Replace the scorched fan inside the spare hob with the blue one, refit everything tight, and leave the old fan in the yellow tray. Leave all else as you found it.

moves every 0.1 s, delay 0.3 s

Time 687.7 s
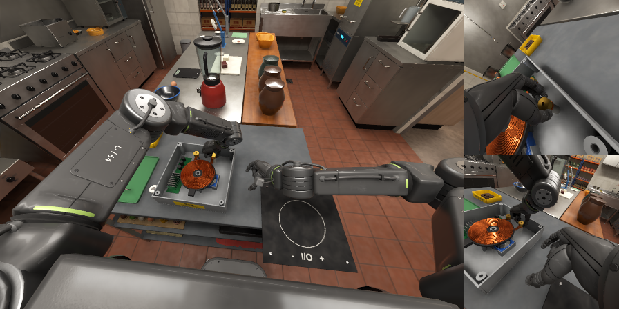C552 R516619317456590498495500600040t512503605i513575605m505536562r492534556l483533550e609566280 L479642361500600500596500472021t513477604i520444605m505443605r492466555l482467550e452554318 E506552

Lt502478492i498511496m499509495r500500497l501500498
L499499499500503500500t502480493
L499499499500511500500t501480493i499512496m500510496r500500498l501499498
L499499498500521500500r500500498l501500498
L499499498500531500500t500483494i499511497m500509497r500500498
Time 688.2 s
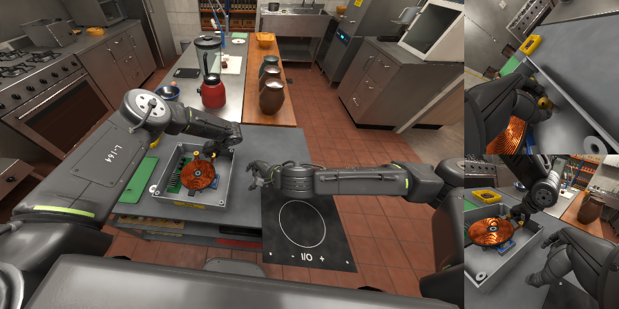C552 R516619317456590498495500600040t512503605i513575605m505536562r492534556l483533550e609566280 L478642361500600500596500472018t513476604i519445605m505445605r492467554l482468549e452554318 E506552

L499499499500539500500t500487496i499508498m500507498r500500498l500500498e477490500
L499499499500545500500t500485496i499509498r500500498l500500498
L499499498500549500500t500486496i499508498r500500498e460497497
L499499498500551500500t500483495i499509498r500499498l500499498e449508494
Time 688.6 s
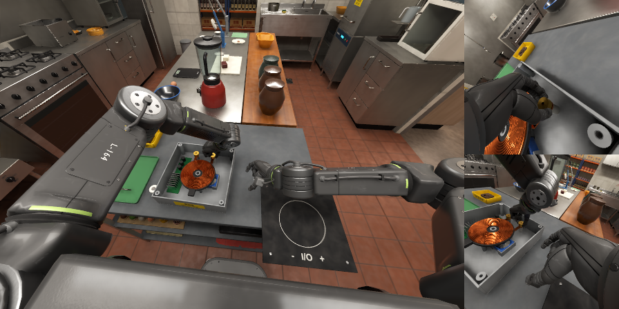C552 R516619317456590498495500600040t512503605i513575605m505536562r492534556l483533550e609566280 L479642361500600500589500454017t513476604i520446605m505445604r492467551l483467546e449552318 E506552

Re500501500 L499500498500552500500t501481494i498509497m500508497e441519489
L499499499500552499500t501479492i498511496m500510496e440524485
L499499499501552499500r500499499l500499499
L499499499501552499500e456509484
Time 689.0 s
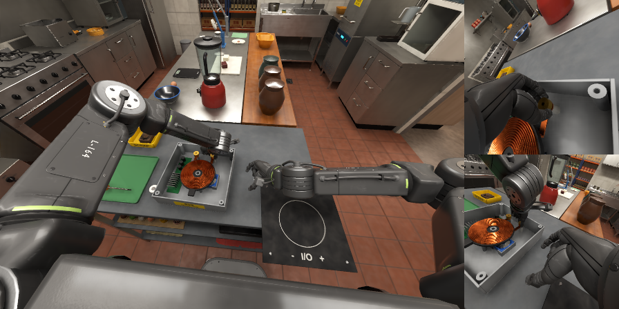C552 R516619317456590498495500600040t512503605i513575605m505536562r492534556l483533550e609566280 L478642361500600499555500416018t513476604i520446605m505445605r492467549l482467544e438550317 E506551

L499499499501552499500e464505485
L499499499501553500500e473502488
L500500499500552500500m500509496r499499499l500499500e481497491
L500500499499549500500e493490497
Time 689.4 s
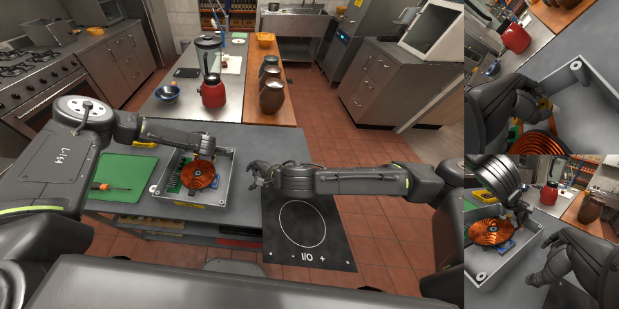C552 R516619317457590498495500600040t512503605i513575605m505536562r492534556l483533550e609566280 L479642361500600499500499400017t513476604i520447605m505446605r492465548l482466543e421555313 E506551

Re501500500 L501501498498546499500e511477506
L501500500499538499500t500482494i498513496r500499500
L500498501501529499500m500512495
L500498502503523499500e496514498
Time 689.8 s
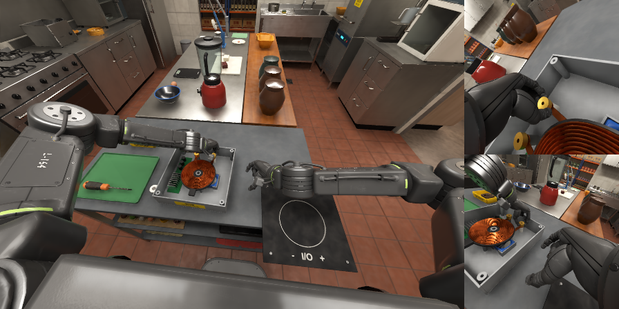C552 R516619317457590498495500600040t512503605i513575605m505536562r492534556l483533550e609566280 L479642361499600500446499416017t513474604i520445605m505445605r491465547l482465543e414555310 E506552

L500498501502521500500t503480493i498509497
L499499500500524500500m499509496
L499499500500532500500
L499499499499541499500
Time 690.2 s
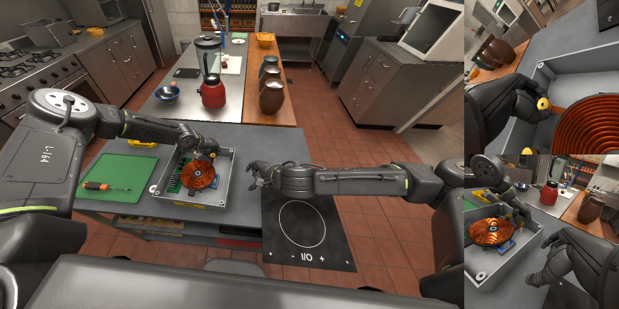C552 R516619317456590498495500600040t512503605i513575605m505536562r492534556l483533550e609566280 L478642361500600500419500442017t512476604i520448605m506446605r491464547l482465543e416551311 E506551

L500498499499547499500e516535501
L500498499499548498500
L500498499499543498500t498480493i498511497m500509497
L501498499500535498500
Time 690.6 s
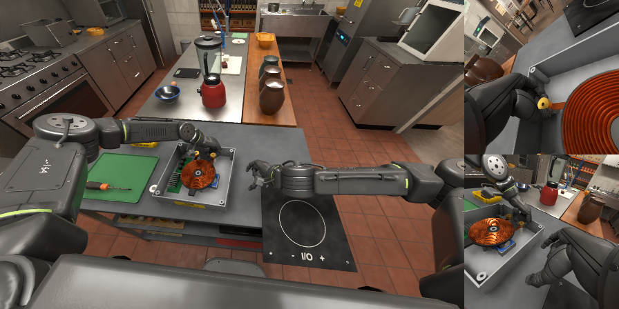C552 R516619318457590498495500600040t512503605i513575605m505536562r492534556l483533550e609566280 L479642362498600500405499470017t515476604i520447605m505446604r491464547l482465543e413563308 E506551

L501498499500523499500
Lt498486495i499508497m500506497
Lt499496499i500502499m500502499
Lt500501500i500499500m500499500
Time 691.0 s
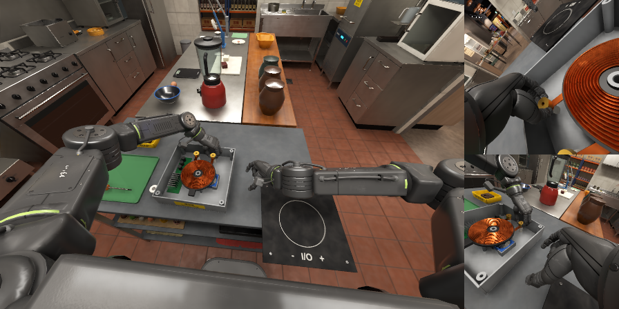C552 R516619317457590498495500600040t512503605i513575605m505536562r492534556l483533550e609566280 L478642362500600500402500518017t515475604i520446606m505446605r491464547l482465543e420570310 E506551

Lt500501500i500499500m500499500
Lt500502500i500498500m500498500
Lt499502500i500498500m500497500
Lt499506500i500493500m500494500r500500501l500500501
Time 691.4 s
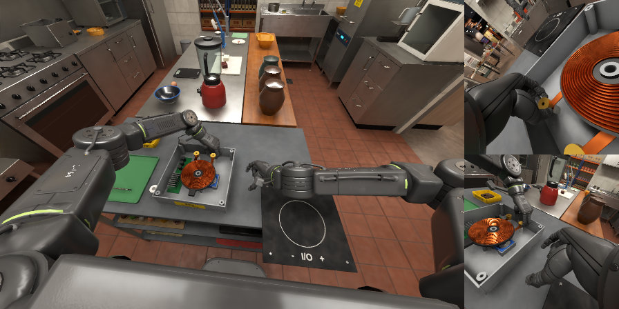C552 R516619317457590498495500600040t512503605i513575605m505536562r492534556l483533550e609566280 L478642362501600501404500528019t516477604i520445605m505445605r491464547l482465543e423571311 E506552

Lt497508500i500493500m500493500r500502503l500502502
Lt497506500r500502505l501502505
Lt498503500r500501504l500501503
Lt499500500r500500502l501502503
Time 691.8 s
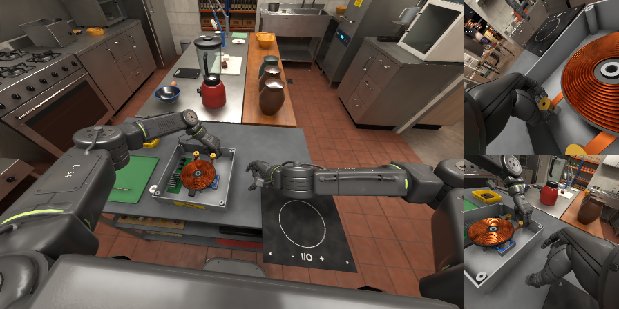C552 R516619317457590498495500600040t512503605i513575605m505536562r492534556l483533550e609566280 L479642362500600500404500528025t516480604i520442606m505442605r491464547l482465543e423571311 E506551

Lr500500502l501501502
L500498498500498500500l501501502
L500493498500491500500
L499488498500481500500r500500502l500500501e480487495
L499483499500467500500l500500501e471479493
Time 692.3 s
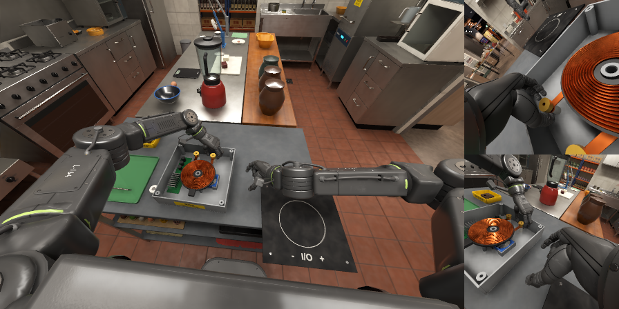C552 R516619317457590498495500600040t512503605i513575605m505536562r492534556l483533550e609566280 L479642362500600500404500528036t513485604i520436606m505436605r492466552l482468548e423571311 E506552

L499482499500456500500
L500484498500448500500
L501488498500447499500e484455497
L502492497500453498500
